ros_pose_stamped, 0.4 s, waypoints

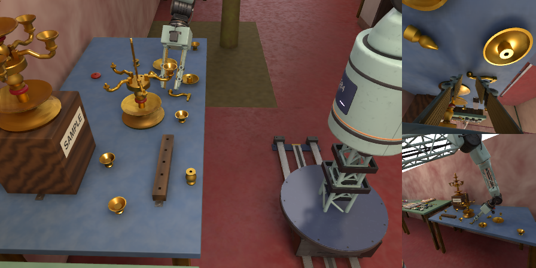R 775 -228 46, 12 69 -72, -99 16 -1, 44. Base. Camera 595 912 784, 3 -74 -67, -100 -4 0
pose: {position: {x: 0.7754, y: -0.2281, z: 0.0463}, orientation: {x: -0.603, y: 0.704, z: 0.240, w: 0.288}}
gripper: {position: 0.0442}
base: {forward: 0.0000, left: 0.0000, turn_left: 0.000}

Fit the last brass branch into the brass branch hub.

pose: {position: {x: 0.7759, y: -0.2217, z: 0.0308}, orientation: {x: -0.603, y: 0.705, z: 0.238, w: 0.288}}
base: {forward: 0.0000, left: -0.0001, turn_left: 0.000}
